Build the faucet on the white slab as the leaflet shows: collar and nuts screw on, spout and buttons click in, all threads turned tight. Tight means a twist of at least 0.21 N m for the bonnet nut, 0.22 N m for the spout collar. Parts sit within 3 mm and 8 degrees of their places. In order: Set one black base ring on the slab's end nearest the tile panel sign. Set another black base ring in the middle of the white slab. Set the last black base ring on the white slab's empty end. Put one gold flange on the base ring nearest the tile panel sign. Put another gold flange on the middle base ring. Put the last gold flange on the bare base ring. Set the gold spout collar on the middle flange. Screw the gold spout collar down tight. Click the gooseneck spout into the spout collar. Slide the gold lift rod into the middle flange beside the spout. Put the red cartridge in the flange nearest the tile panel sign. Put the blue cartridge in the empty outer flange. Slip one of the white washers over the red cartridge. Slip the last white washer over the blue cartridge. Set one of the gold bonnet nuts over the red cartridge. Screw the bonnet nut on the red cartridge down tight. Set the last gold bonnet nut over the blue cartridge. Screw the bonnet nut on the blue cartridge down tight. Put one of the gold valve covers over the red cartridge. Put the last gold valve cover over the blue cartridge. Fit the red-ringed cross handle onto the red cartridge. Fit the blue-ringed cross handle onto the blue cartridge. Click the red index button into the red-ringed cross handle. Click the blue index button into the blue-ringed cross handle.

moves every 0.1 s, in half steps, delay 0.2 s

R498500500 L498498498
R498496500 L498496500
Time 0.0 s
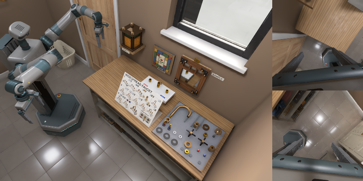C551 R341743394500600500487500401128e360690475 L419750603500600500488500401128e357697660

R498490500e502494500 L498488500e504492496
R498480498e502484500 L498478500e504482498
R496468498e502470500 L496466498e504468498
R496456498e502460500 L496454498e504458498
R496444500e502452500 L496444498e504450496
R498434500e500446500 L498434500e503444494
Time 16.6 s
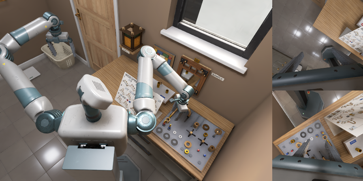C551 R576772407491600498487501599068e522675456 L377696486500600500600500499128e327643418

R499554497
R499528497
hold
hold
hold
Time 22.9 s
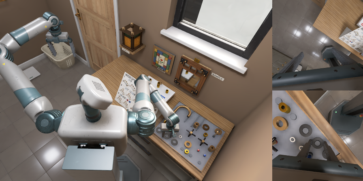C551 R568818389500600500400500504053e518726452 L377696486500600500600500499128e328643418

Re585412508
R501490498e565424505
R504470500e527444505
R514446508e483462508
R528426522e465458511
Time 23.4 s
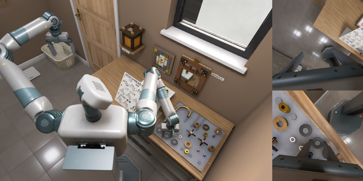C551 R568817389500600500400500504053e534710454 L377696486500600500600500499128e327643418

R536408532
R535392534
R524384536500496500500e474378507
R512388545500484500500e455374505
R498392560500474500500
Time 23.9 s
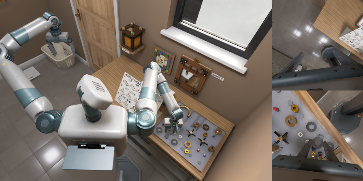C551 R573803394500600500400500504053e532699456 L377696486500600500600500499128e328643418

R485392573500464500500
R476386580500458500500e386378486
R470380578500456500500e381376475
R471374574500454500500e383378465
R475372570500454500500e390390457
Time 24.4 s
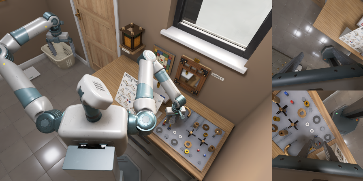C551 R573781405500600500401500487053e519675456 L377696486500600500600500499128e328643418

R482378574500452500500e399402454
R490392584499448502500
R495412598499442502500
R492440615500438500500e441462470
R482462628502436501500e447476476
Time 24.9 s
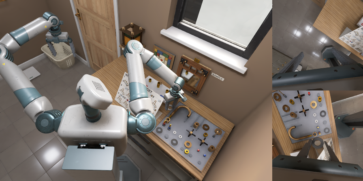C551 R568757421500600500410500456053e498653449 L377696486500600500600500499128e327643418

R468480635502436501500e454476476
R458490636502436501500e469466474
R450500636502438501500e483460475
R449512635502440501500e497468482
R450528634502442501500e501498498
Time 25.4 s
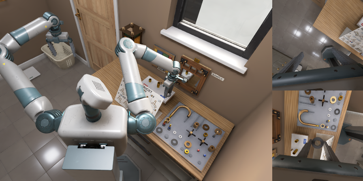C551 R564749445500600499437499423053e488647443 L377696486500600500600500499128e328643418

R455544632502442501500
R461558631502442501500
R466568627503442502500
R467572625503442502500
R469574622503442502500
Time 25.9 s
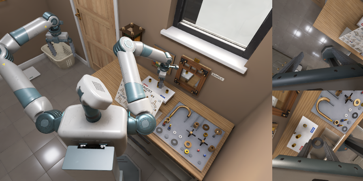C551 R555755472500600498473498404053e487646443 L377696486500600500600500499128e328643418

R467576621503442499500
R466578618503444499500
R465578620503444499500
R467578621502442501500e539608536
R469576622502440501500
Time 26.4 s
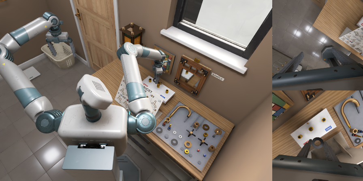C551 R548769497500600499512499401053e491660450 L377696486500600500600500499128e327643418

R472576612502444501500
R480580589503456502500
R488578561503470502500
R495566530
R500546512
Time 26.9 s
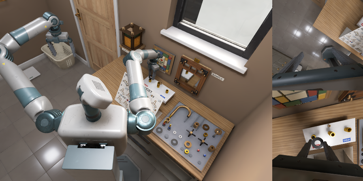C551 R542784521501600499548498412053e500680456 L377696486500600500600500499128e327642418

R502526501
hold
hold
hold
hold
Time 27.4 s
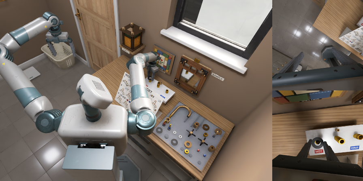C551 R541793525500600500554500416053e504689457 L377696486500600500600500499128e327642418

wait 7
R500506496
R500514496500502500500
R499518494500516500500
R499516497500532500500
R501512498500544500500
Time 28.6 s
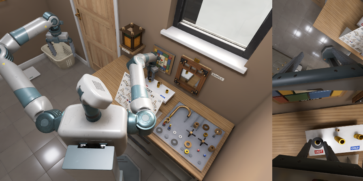C551 R541794525500600500554500416053e504690457 L377696486500600500600500499128e327642418

R501508498500548500500
R502506497500536500500
R500502496
hold
hold
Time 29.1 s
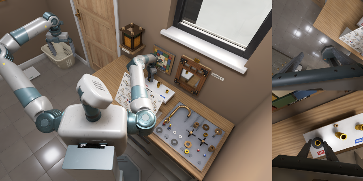C551 R541797525500600499531499405053e504693457 L377696486500600500600500499128e327642418

hold
R502512497
R502526497
R502536497
R501536498
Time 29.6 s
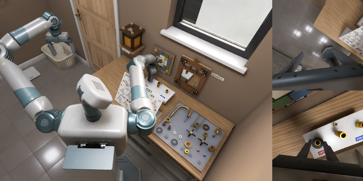C551 R540798525500600499528499404053e504693457 L377696486500600500600500499128e327642418

R502524497
R502514497
hold
hold
hold
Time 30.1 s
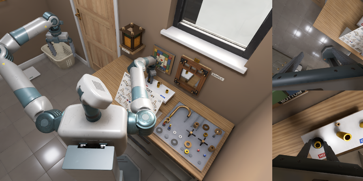C551 R541803525500600500528500404053e505698457 L377696486500600500600500499128e327642418

hold
R502502497500500500515
hold
hold
hold
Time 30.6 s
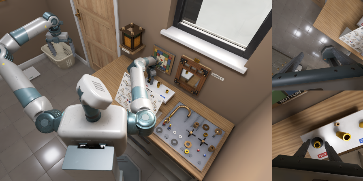C551 R541803525500600500528500404067e505698457 L377696486500600500600500499128e327642418

hold
Re520502503
Re530492505
hold
Re533488504
R501492498e531480503 Le506504506
R499468497e522462502
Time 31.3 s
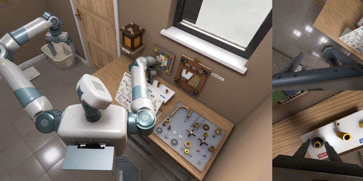C551 R541803525500600500528500404067e507696457 L377696486500600500600500499128e327642418

R504438486500508500500e501436498
R510408461500524500500e479402492
R517398431500542500500
R524394409501556498500
R530396396499564497500
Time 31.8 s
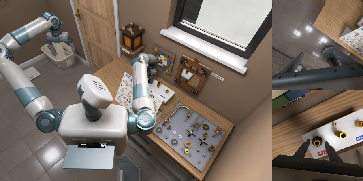C551 R541797524500600500524500403068e509685457 L377696487500600499600500499128e327643418

R536398390499568497500
R539400388497570498500
R544400388497572498500
R547400388497570498500
R549400387498570499500
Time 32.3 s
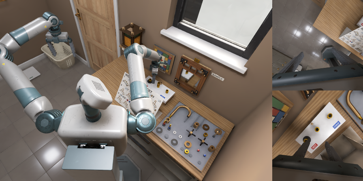C551 R546777505502600501483501401068e500659451 L377696486500600500600500499128e327643418

R546402385498570499500
R542406383497570498500
R532414376497572498500
R518424370497574498500
R506438362497578498500
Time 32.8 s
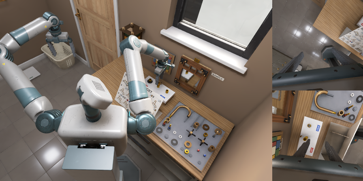C551 R555756480502600498436500423068e494640441 L377696486500600500600500499128e327643418

R496458356496582500500e472450459
R489478352496584500500e496438453
R486494348496586500500e514434455
R488512349496588500500e520452468
R494534355496586500500
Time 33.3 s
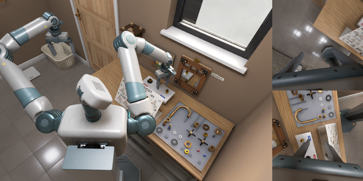C551 R555746456502600496408500461068e489630434 L377696486500600500600500499128e327643418

R499560365494584501500
R509586383494576501500
R519606398494570501500
R526618410497566501500e607580574
R528624414497564501500e589622588
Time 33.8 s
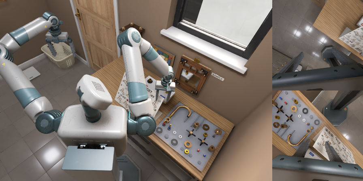C551 R554754429498600494402500518068e497625432 L377696486500600500600500499128e328643418

R526622413497562501500e568656594
R523620418498556499500e542688592
R515620434498542499500e520702578
R504626448499526497500e494706562
R494630461e475706543
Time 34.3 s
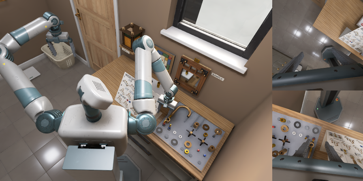C551 R558778412494600493419499558068e514648448 L378696486500600500600500499128e327643418

R484628464e461702525
R480614464e462674512 Le506500506
R479592466
R484564476
R492540486
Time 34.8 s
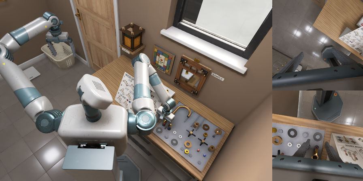C551 R557803404494600493426500567068e511688457 L377696486500600500600500499128e327642418

hold
hold
hold
hold
R503512499
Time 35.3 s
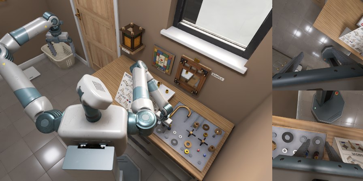C551 R555812401494600494426500567068e509700457 L377696486500600500600500499128e328642418

R502522501
R502530501
R501528498
R501520498
hold
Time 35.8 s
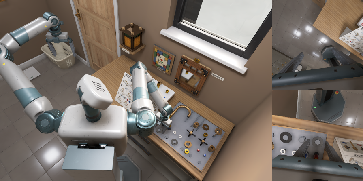C551 R555815402494600493426500567068e509703457 L377696486500600500600500499128e328642418

hold
hold
hold
R501500498502500501460
R501500498502500501460
R501500498500500500460
